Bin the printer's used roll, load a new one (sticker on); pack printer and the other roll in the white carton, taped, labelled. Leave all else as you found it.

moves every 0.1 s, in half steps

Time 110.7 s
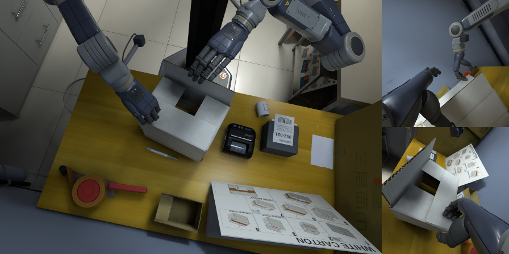C573 R475669318489599510580514442040t515519624i520574625m504575625r488575622l472578609e413625389 L519645339470588464555547568096t515534608i521373609m504372610r488372607l469377586e621641356

Ri500500502 L500500500500500498500
Ri500501502
hold
Ri501501501
hold
Ri501501500m501501500 L496502498
L496502498
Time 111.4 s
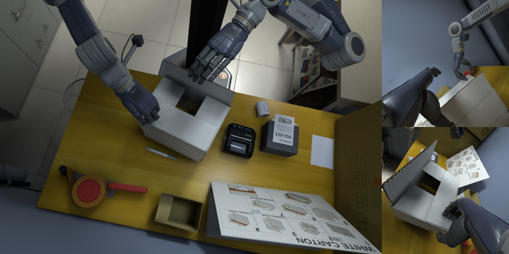C573 R475669318490599509581514443040t515519624i521574626m504575626r488575622l472578609e413626388 L519645339470588464556547568096t515534608i521373609m504372610r488372607l469377586e620640355

hold
R492520506 L498500500
hold
Rm500500501
Lt502499501i500499500
Rm499500501 Lt523485508i501496498m500497500r500499500
Ri501502501 Lt553455507i503493495m500490499r499496499l499500500
Lt564422492i505488491m500484498r497493498l496500500
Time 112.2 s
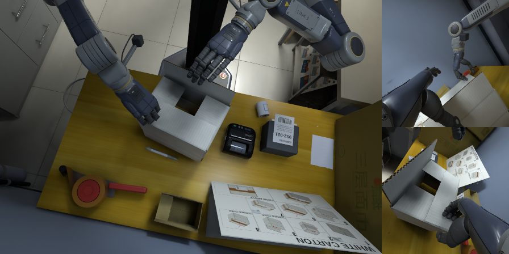C573 R475669318490599509581514443040t515519624i521573625m504574625r488575622l472578609e413626388 L519645339470588464556547568096t538520616i522369607m504368610r488370606l469377586e620641355

Lt543401469i505488490m500482495r496487493l493499498
Ri501503500 Lt498403458i503491492m500485493r496488492l492499498
Lt476435469l494500499
Rm500501500 Lt474469487m500497497
Lt486492500m500499498
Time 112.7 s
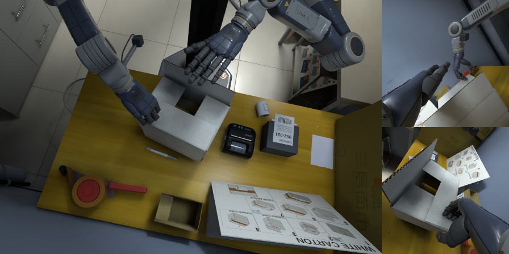C573 R475669318489599509581514443040t515519624i521574625m504574625r488575622l472578609e413625388 L519645339470588464556547568033t564400575i527357597m504346602r483356598l460377585e620641355

Ri500503501m500502501 L496506500496500502500t492496500m500500499
L488524503487500511500e508540528
L480540509477500519500m500501500e511570551
Re500494498 L477546511473500522500m500501500e512584569
L475544511473500522500t501500500m500497496e511580582
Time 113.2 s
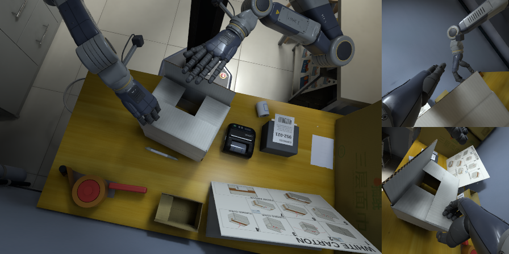C573 R475669318489599509581514443041t515519624i521575625m504575625r488575622l472578609e413625388 L515653339461578452549562561027t556396574i527356597m504352608r483355598l460377585e622654365

Ri500503501 L475544511473500522500t501500500e511568586
L475546511473500522500e507556582
L475548511473500522500t498499500e502544570
Ri500502501m500500501 L472548508477502519500e493534550
L472546494487502511500e483528523
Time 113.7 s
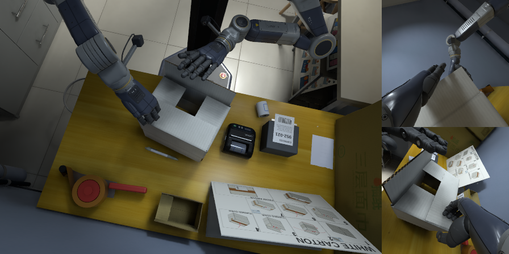C573 R475669318489599509581514443041t515519624i521575625m504576625r488575622l472578609e413624388 L508664341447555435534584543028t556396574i527356597m504350606r483355598l460377585e622669385

L473538475496500500500t501501500e476522505
Ri500502501m500499501 L476520465506500494500
L480508463512500491500t500501500
Ri501501501 L482512463513500489500t499500500
Ri501501501 L484518463515500487500t502500500l501502502
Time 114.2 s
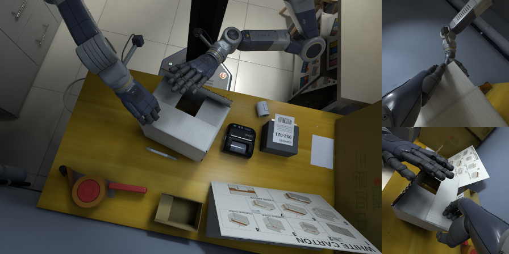C573 R475669318489599509581514443041t515519624i520576626m504575626r488575622l472578609e413624388 L502670333450560438538580546028t556397574i527356597m504350606r483355598l459376584e616673384

R492520506504498506500 L484524465515502487500t503501500
Ri501500501 L486528469515500487500t501500501
L489532475519500485500t498500501l501501502
L493534478521500481500t498500502l500501502
L495536484523500479500t498500502l500501501
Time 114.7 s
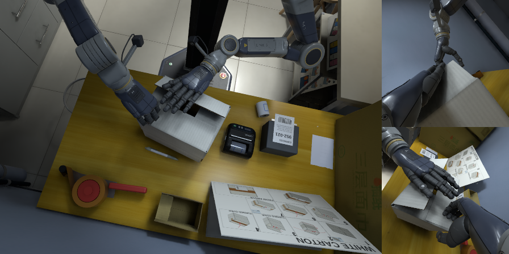C573 R475669318489599509581514443041t515519624i521576626m504575626r488575622l472578609e413624388 L500678326458575449547566558027t556396573i527356597m504350606r483355598l461378586e612669373

L497536490523500481500
Ri501499500m500499500 L500536494521500481500t499501502l500500499
Ri502499500m500499499 L502542494521498481500t500502503i500503504l500499499e488472459
L502550496519498481500i500507510m500497495
Ri502499500 L502550496517498481500i499513518m500496495l500499499
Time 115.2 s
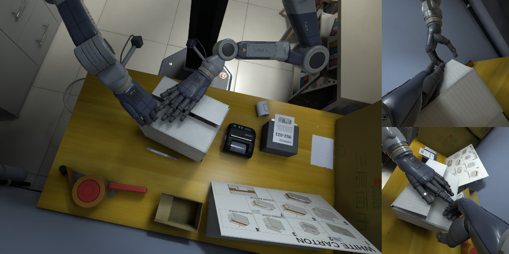C573 R474669318490599510580514441040t515519624i520575625m504574625r488575622l472578609e413624388 L500686326466585461554552566033t555395574i527345579m504350606r483355598l460378586e611664366

Rm500501500 L500538496i499516523
Lt501501502i500508509
Li500500501
Ri502499501 Lt501501501i501500500m501499498
Lt502501501
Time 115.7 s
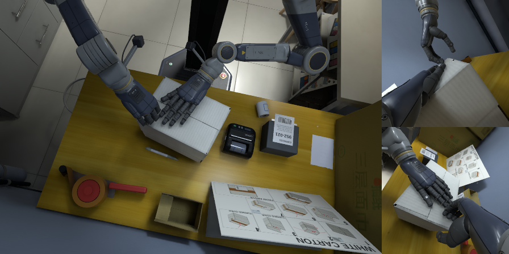C573 R475669318489599509581514442040t515519624i521575625m504574625r488575622l472578609e413624388 L501688326469588465555547569030t554396576i526356597m503346602r482355597l460377585e610663364

R492516508t500497500i502501501m500503500r500503500l500502500 Lt502501500i501501500m502500498
R484498509504500504500t500495500i501505501m500505500r500505500l500504500 Lm502503502
R474472509502502504500i501505500r500504500 Lm502500497
R473462489496514498500i500504500 Lr500501501
R478470467492526492500i499501499 Lt502501500m501502499
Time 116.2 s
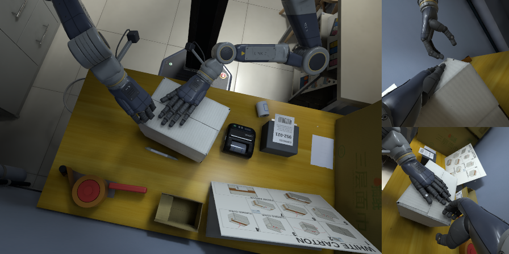C573 R471665318489599510578514439050t515515624i523580626m504579625r488580622l472581609e412622390 L501688325470589465555546569029t554396575i526357597m505346601r483355597l460377585e610663364

R483486453489532491500i498500500 Li501500499m501498496l500500501
R487496447489534491500e502502498 Lt503501500i501500499m500499500r500501502
R489500447489534491500e506502492 Li501500499m499499501
R487500449487534491500e504506496 Lt503501500i501501499m499500502l499500500
R487502449487534489500e504506496 Li502500498m499502503r500501501
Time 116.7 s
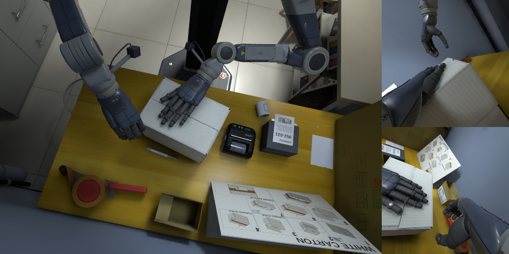C573 R468663303500600502555501416050t515514624i521580626m504579625r488580622l472581609e412623389 L501688325470589465555546569030t556396574i526356597m505345600r482354597l460377585e610663363

R489502449487534489500 Li502499497m500501502r499500500l500501500
R489506451489534491500 Lt502501501i502499497
R489510453489532491500 Li502498496m500501502r500501502
R489516455487530491500 Lt503502501i502497494r500501501
R488522457489530491500 L498516502t501501501i503497494m500502502
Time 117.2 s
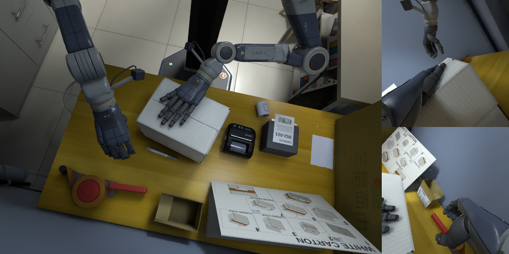C573 R465665289509599490526488404050t515514624i521580626m504579625r488580622l472581609e415626387 L501688325470589465556546569031t556396574i527355595m504345601r482354596l460377584e609663363

R488528459490530493500e511514489 Lt502502501i502497493r501502503
R488532461490528493500e513516487 Li500498496m500502502r501503503
R488534461489528491500e515522487 Li499501501m500502502r501502501
R486534461489528491500 Lt502501501i498503505r500502502
R486534463492528492500 Lm499503503r500503502l500500501
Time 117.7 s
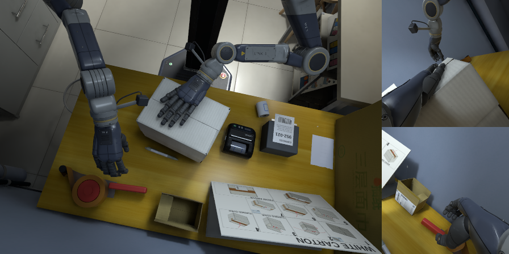C573 R463673278513597479500479402050t515514624i521580626m504579625r488580622l472581609e419631383 L501688325470589465556546569032t555396574i528353592m505346601r483354596l460377584e610663363

R486532463492528492500 Li499503504r500503503
R493522474494518494500 Lt502502501l500501502
R497510490496508498500 Lt502502501m501503504r501502502
Li500502502l500502502
Lt502501501
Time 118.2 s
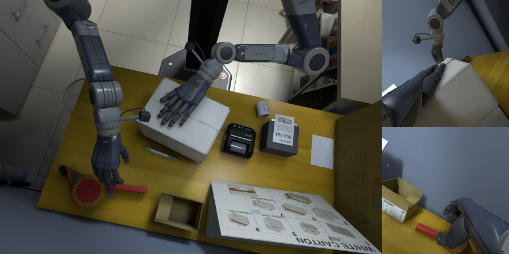C573 R461678271513595472483474405050t515514624i521580626m504579625r488580622l472581609e422636381 L501688325470589465556546569030t555396574i527356596m504346601r482355596l460377585e610663363

Lt504502501i500502502m500504504r500501502
Li500502503
R498500500 Lt502501501i500502503r501502503
R498502498 Lr501503504
Lm501504505l501501501
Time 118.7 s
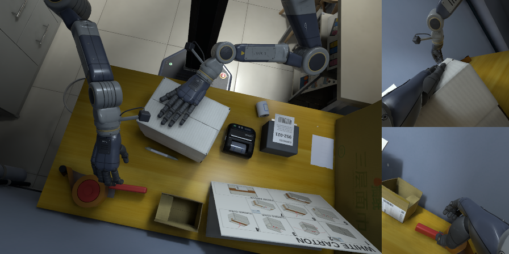C573 R460678271513595472483474405050t515514624i521580626m504579625r488580622l472581609e422636381 L501688325470589465556546569030t557396574i527356596m504346601r482355597l460377585e609663363

Lt501501501r501503504
hold
Lt501501501i500502502
Lr501502502
Rt500495501i501506501m500503501r500497499
Rt500486501i502514501m501511501r500479490l502488499 Lt500501501i500502501
Rt500478500i502522499m502520501r501464472l505469488 Lr501503503
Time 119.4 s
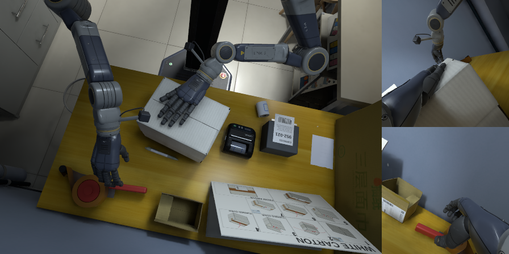C573 R460679271513595472483474405067t515506626i522589627m504586626r488567616l473575609e422636381 L501688325470589465556546569030t556396574i527357596m504346602r482355597l461378585e609663363

Rt500479498i502520498m502523500r502466455l507459467
Rm502517499r502482456l504472456 Lt501501501l500501501
Rr500496473l502489464 Lt500500501i500500501
Rr501500490 Ll499501501
Li500501502
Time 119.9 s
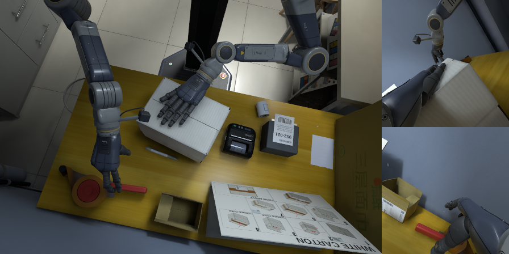C573 R460679271513595472483474405096t515488623i523604625m507607626r490540568l479539562e422636381 L501688325470589465556546569030t556396574i527356596m504346602r482355597l460378585e609663363

R498504498t500506501i500494500m500493499r501500498l500500497 Li500502503
R498514494t500511501i500488500m500488499 Lt501501501
R497522490t500513501i500488500m500488500r500500499l500500499 Lm502504504l500500501
R497524488t500512500i500489500m500487500 Li500501501
R497524488t500512500i500487500m500487500 Lt500501501
